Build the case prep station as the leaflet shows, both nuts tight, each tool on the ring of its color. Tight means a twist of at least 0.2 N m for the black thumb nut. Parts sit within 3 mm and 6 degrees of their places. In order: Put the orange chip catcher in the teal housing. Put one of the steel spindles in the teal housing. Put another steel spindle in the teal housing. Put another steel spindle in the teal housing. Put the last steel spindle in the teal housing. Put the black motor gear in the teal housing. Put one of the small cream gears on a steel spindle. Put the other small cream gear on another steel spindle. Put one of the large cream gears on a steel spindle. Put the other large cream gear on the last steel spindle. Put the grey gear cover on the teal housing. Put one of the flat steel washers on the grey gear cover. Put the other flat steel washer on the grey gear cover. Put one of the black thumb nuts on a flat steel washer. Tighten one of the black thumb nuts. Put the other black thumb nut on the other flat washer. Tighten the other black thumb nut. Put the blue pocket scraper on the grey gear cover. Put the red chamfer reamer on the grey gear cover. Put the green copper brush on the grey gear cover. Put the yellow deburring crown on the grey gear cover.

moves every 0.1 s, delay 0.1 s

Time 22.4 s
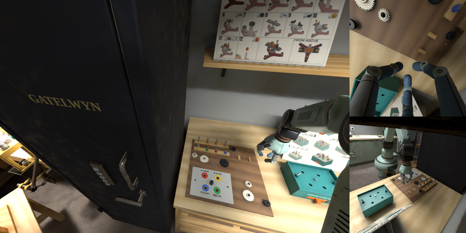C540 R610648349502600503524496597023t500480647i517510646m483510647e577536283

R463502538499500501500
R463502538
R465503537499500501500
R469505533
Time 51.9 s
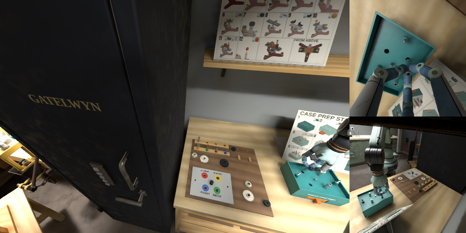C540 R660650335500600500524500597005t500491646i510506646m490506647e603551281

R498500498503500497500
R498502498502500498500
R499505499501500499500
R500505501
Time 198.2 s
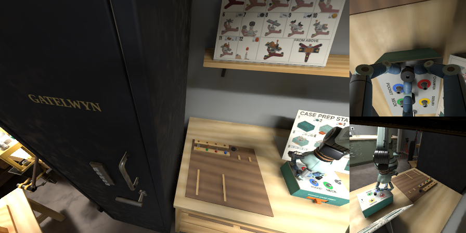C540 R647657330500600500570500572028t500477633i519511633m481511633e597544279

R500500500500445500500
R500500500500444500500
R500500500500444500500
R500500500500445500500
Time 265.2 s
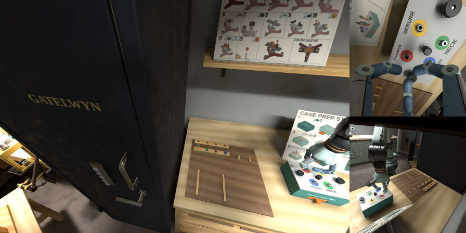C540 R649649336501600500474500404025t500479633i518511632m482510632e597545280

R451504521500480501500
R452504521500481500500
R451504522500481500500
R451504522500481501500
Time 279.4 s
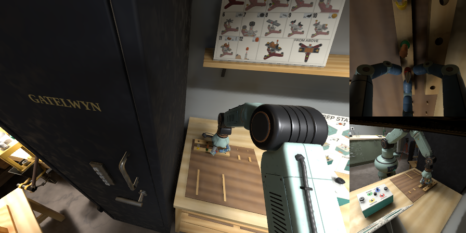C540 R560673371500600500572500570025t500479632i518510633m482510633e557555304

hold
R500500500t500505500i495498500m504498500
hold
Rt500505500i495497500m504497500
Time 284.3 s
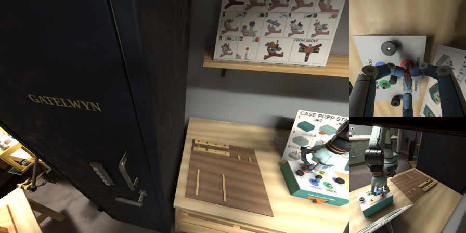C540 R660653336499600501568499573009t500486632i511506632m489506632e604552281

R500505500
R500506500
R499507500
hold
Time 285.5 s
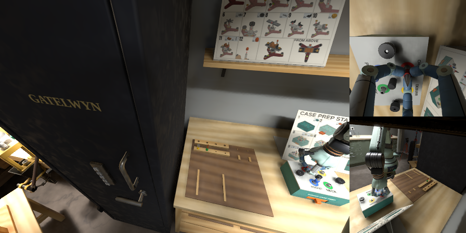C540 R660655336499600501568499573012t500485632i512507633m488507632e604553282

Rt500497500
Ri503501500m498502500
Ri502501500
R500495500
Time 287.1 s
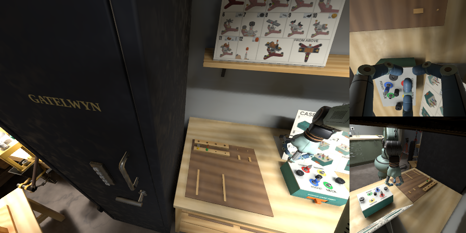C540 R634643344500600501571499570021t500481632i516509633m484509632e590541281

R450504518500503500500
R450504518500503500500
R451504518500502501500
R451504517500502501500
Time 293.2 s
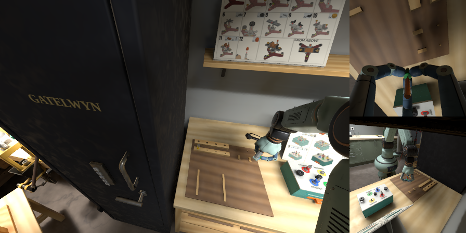C540 R607651346500600501587500550009t500487631i511506632m489506632e576536283

R546490478499503499500
R546490478499503499500
R545491479
R546491479500502500500
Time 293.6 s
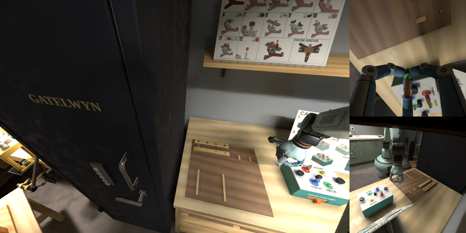C540 R627646337500600500588500547009t500487631i511506632m489506632e584536278

R547492478500503500500
R546493478500503499500
R546494478500502499500
R547496478500502499500
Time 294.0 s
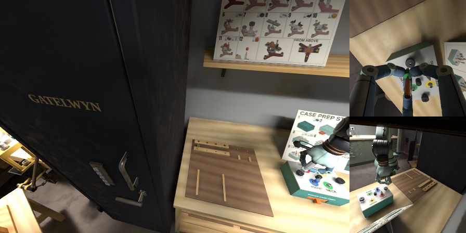C540 R648643327500600501590500544009t500487631i511506632m489506632e592537274

R547500478499503500500
R542507481
R534515484500501499500
R522519490
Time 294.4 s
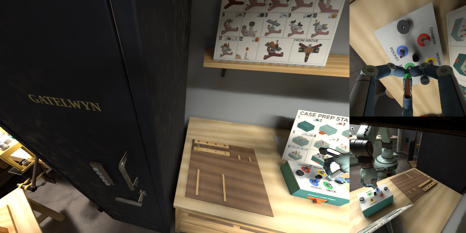C540 R668646318499600500591501541009t500487631i511506632m489506632e605545272

R510519496
R502514499
R500506500
hold
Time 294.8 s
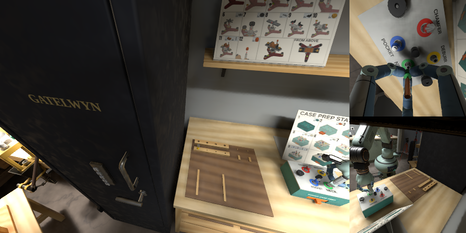C540 R671651317500600500591500540009t500487631i511506632m489506632e608548272

R500500500
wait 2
R501501500
hold
R500502500
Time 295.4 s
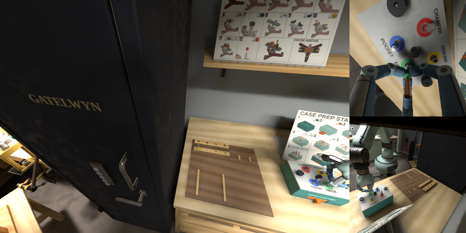C540 R671652317500600500591500540009t500487631i511506632m489506632e608548272

R500503500
R500504501
R500504500
R500505500
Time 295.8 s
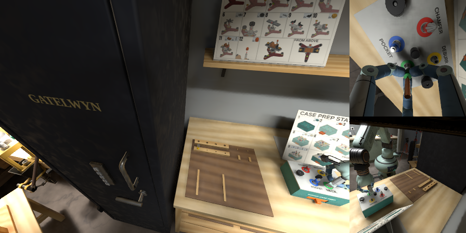C540 R671653317500600500591500540009t500487631i511506632m489506632e609549273

R500505500
R500506500i490494493
R500505500
hold
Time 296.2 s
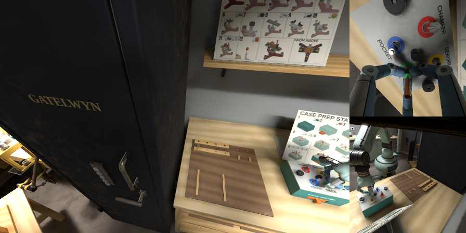C540 R671656317500600500591500540009t500487632i511506632m490506632e609550273

hold
R500501500
Rt500505497i493495495m507496495
Rt500502499i497498498m503499498
Rt500499500i501501500m499500500
Rt500497500i503502500m497501500
Rt500495500i504502500m496502500
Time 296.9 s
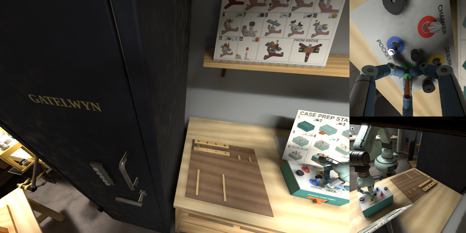C540 R671656317500600500591500540010t500486632i512506632m489506632e609550273

hold
Rt500498500i502501500m497502500
Ri501501500
R500498500t500500501
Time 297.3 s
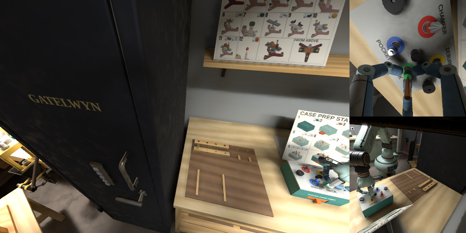C540 R671656317500600500591500540019t500481632i516508632m485508632e609550273

R500491500
R500484500
R500479500
R500478500
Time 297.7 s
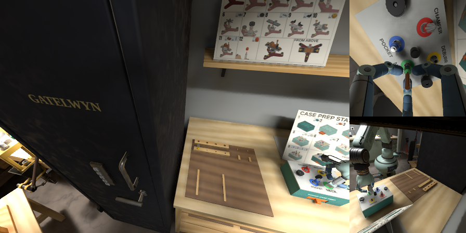C540 R671651317500600500591499540020t500481633i516509632m484509632e608549273

R499477500
R496478502499500501500
R485483507
R473489512
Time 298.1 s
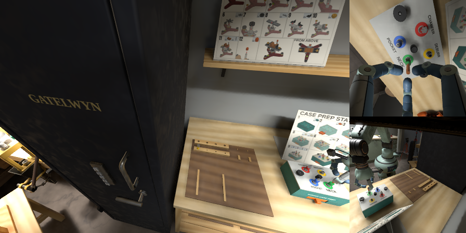C540 R668641318500600500591500540020t500481633i516509632m484509632e604544271

R467494515500498500500
R466498516500495500500
R461501518500493500500
R455503520500493500500
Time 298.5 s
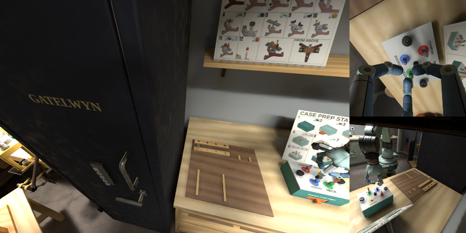C540 R655640324500600499589500545020t500481633i516509632m484509632e598539272

R451503522500493501500
R450504522500493501500
R450506522500493500500
R450506522501493500500
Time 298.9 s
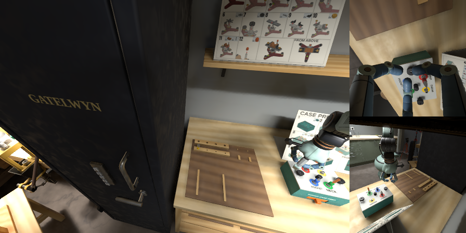C540 R634641333500600499584500554020t500481633i516509632m484509632e588535275

R451506522501494501500
R451506522500494501500
R451506523500494501500
R450506522500494501500
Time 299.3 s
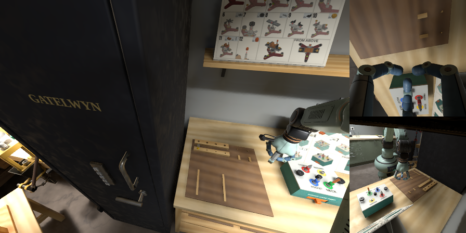C540 R612644342500600500579500562020t500481633i516509632m484509632e578533278

R451506522500494500500
R451507522500494500500
R451506523501494501500
R451506523501494501500
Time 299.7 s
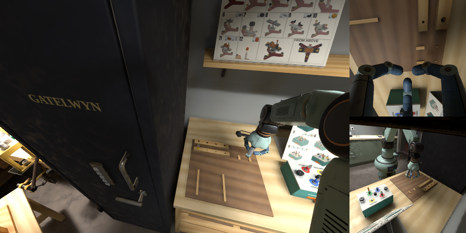C540 R588647353500600500572500570020t500481633i516509632m484509632e568535284

R451506522500494501500
R450507522500494501500
R451506522501494500500
R451507522500493500500
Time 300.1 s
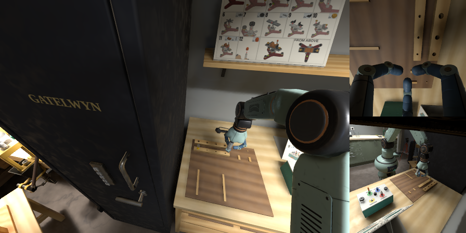C540 R569649361500600500566500575020t500481633i516509632m484509632e561538289

R452508522500492501500
R453509521501492501500
R457510519501493500500
R462510517500494500500
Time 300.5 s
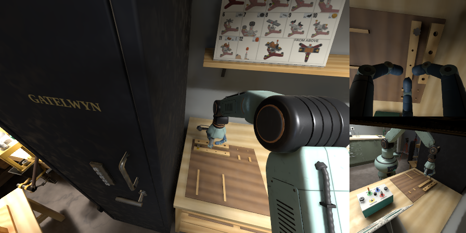C540 R548653370500600500557500582020t500481633i516509632m484509632e552544295

R465513516
R469516514
R481518509
R493516504
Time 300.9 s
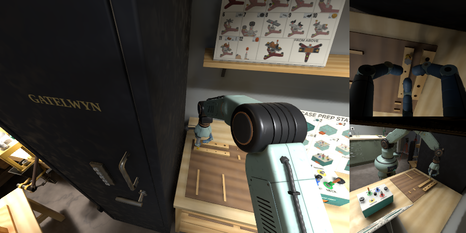C540 R534659376501600499554500584020t500481633i516509632m484509632e545552302

R498510500
R500503500
R500500500
hold
R500501500t500498500i502502500m498502500
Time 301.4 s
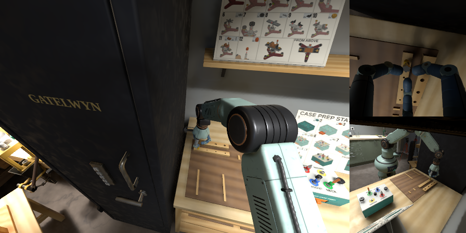C540 R533663377500600500554500584020t500481633i516509632m484509632e543554303

R500507499
R500513498t500498500
R500517498
R500518499
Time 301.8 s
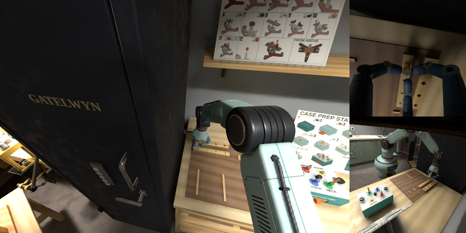C540 R533666376500600500554500584025t500479633i518511632m482510632e543556304

R500517500
R500514500
R500508500
hold
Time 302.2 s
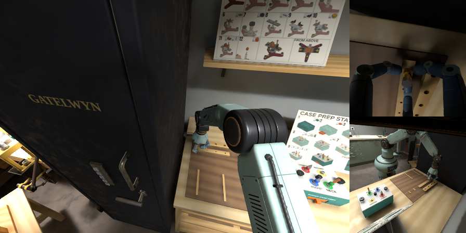C540 R533673376500600500554500584025t500479633i518511632m482511632e543559306

hold
hold
Rt500506500i496498500m504498500
hold
Ri496497500m504498500
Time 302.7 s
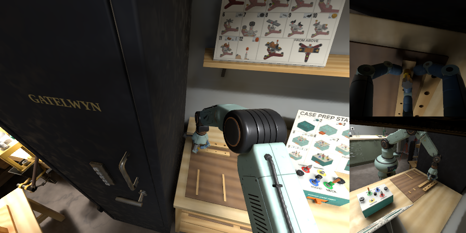C540 R533673376500600500554500584019t500483633i516509632m484509632e543559306

Rt500504500i496497500m504497500
Rt500504500i496497500m504497500
Rt500504500i496498500
Rt500500499i499500500m500499500
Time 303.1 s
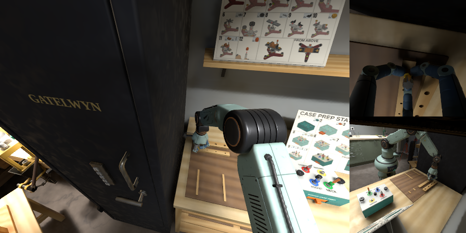C540 R533673376500600500554500584012t500487633i512507633m488507633e543559307

Rt500502497i496498497m504498497
Rt500506495i492495494m508495494
Rt500508495i490494492m511494492
R500497500m510495493
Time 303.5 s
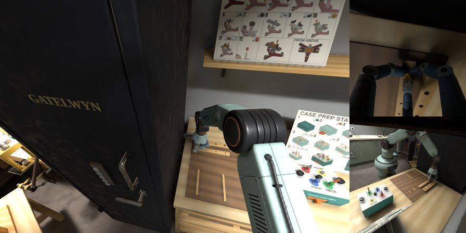C540 R533673376500600500554500584010t500487632i511507632m488506632e543559306

R500491500
R503485499
R507482498
R515482495
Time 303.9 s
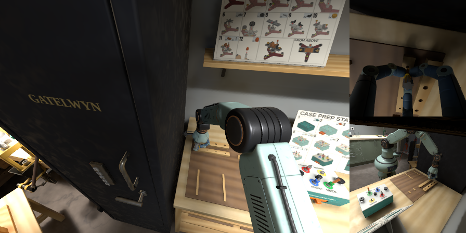C540 R533669376500600500554500584009t500488632i511507632m489506632e543557305

R526483492
R534484489500498500500
R538485488500495500500
R542486486500493500500
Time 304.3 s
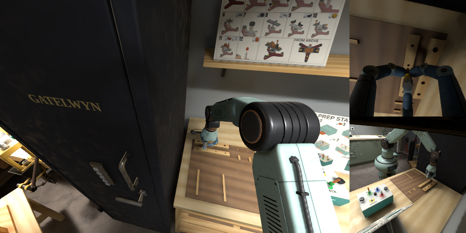C540 R545661372500600500552500585009t500488632i511507632m489506632e549551301

R547487485500492500500
R549487484499492500500
R549488484499493500500
R550489484500494500500
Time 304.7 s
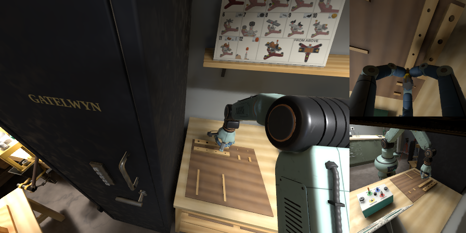C540 R566656366500600500542500591009t500488632i511507632m489506632e558544295

R550489484500494499500
R549489483499494499500
R549489484499494500500
R550489484500494500500
